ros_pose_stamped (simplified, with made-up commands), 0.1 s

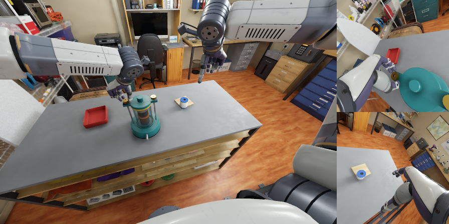R 535 -301 332, 0 0 -100, 65 -76 0, 96, tips 15 -12 123, 24 105 124, 6 106 125, -10 40 66, -21 39 60. L 588 67 231, 0 0 -100, -69 -72 0, 32, tips 15 -23 124, 24 -70 125, 6 -70 125, -10 -40 63, -22 -40 57. Base. Camera 128 -22 568, 68 -18 -71, -26 -97 0
right_pose: {position: {x: 0.5350, y: -0.3007, z: 0.3321}, orientation: {x: -0.939, y: -0.344, z: 0.002, w: 0.001}}
right_gripper: {position: 0.0960}
right_thumb: {thumb_x: 0.0151, thumb_y: -0.0123, thumb_z: 0.1230}
right_index: {index_x: 0.0239, index_y: 0.1054, index_z: 0.1244}
right_middle: {middle_x: 0.0060, middle_y: 0.1063, middle_z: 0.1253}
right_ring: {ring_x: -0.0098, ring_y: 0.0397, ring_z: 0.0663}
right_little: {little_x: -0.0214, little_y: 0.0392, little_z: 0.0597}
left_pose: {position: {x: 0.5875, y: 0.0670, z: 0.2306}, orientation: {x: 0.928, y: -0.371, z: 0.001, w: 0.001}}
left_gripper: {position: 0.0317}
left_thumb: {thumb_x: 0.0155, thumb_y: -0.0234, thumb_z: 0.1239}
left_index: {index_x: 0.0235, index_y: -0.0698, index_z: 0.1248}
left_middle: {middle_x: 0.0062, middle_y: -0.0705, middle_z: 0.1251}
left_ring: {ring_x: -0.0098, ring_y: -0.0404, ring_z: 0.0628}
left_little: {little_x: -0.0220, little_y: -0.0397, little_z: 0.0574}
base: {forward: 0.0000, left: 0.0000, turn_left: 0.000}

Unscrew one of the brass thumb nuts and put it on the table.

right_pose: {position: {x: 0.5352, y: -0.3003, z: 0.3324}, orientation: {x: -0.939, y: -0.344, z: 0.002, w: 0.000}}
right_thumb: {thumb_x: 0.0149, thumb_y: -0.0120, thumb_z: 0.1231}
right_index: {index_x: 0.0235, index_y: 0.1055, index_z: 0.1243}
right_middle: {middle_x: 0.0061, middle_y: 0.1063, middle_z: 0.1253}
right_ring: {ring_x: -0.0099, ring_y: 0.0400, ring_z: 0.0670}
right_little: {little_x: -0.0210, little_y: 0.0394, little_z: 0.0600}
left_pose: {position: {x: 0.5866, y: 0.0672, z: 0.2306}, orientation: {x: 0.798, y: -0.603, z: 0.001, w: 0.001}}
left_gripper: {position: 0.0315}
left_thumb: {thumb_x: 0.0155, thumb_y: -0.0235, thumb_z: 0.1240}
left_index: {index_x: 0.0235, index_y: -0.0707, index_z: 0.1248}
left_middle: {middle_x: 0.0063, middle_y: -0.0705, middle_z: 0.1250}
left_ring: {ring_x: -0.0098, ring_y: -0.0404, ring_z: 0.0648}
left_little: {little_x: -0.0219, little_y: -0.0401, little_z: 0.0582}
